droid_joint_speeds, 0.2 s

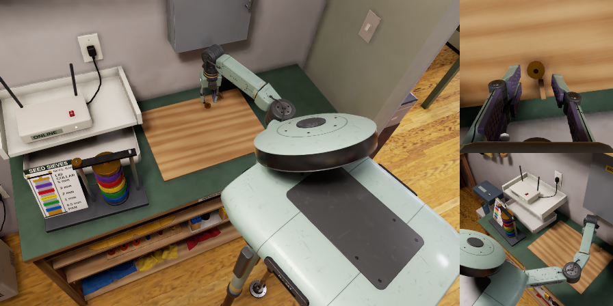R joints 62 95 -84 73 -89 95 36, 797 -266 875, 6 -2 -100, 41 91 0, 42. Torso joints 618. Base. Camera -50 462 1975, 40 -44 -80, -64 -76 11

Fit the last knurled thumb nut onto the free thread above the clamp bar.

[0.01, -0.02, -0.01, -0.01, -0.01, -0.02, -0.02, 0.65, 0.000, 0.000, 0.000, 0.00]
